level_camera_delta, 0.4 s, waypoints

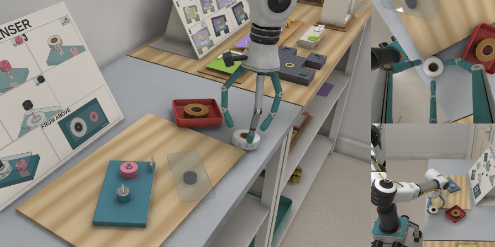R 149 552 799, -7 99 -11, 3 12 99, 70, tips 0 -41 200, 36 21 199, -36 21 199. Camera 592, 1 56 83, 100 -2 0

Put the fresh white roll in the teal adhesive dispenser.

R498517498500500500501t500500500i501500500m499500500
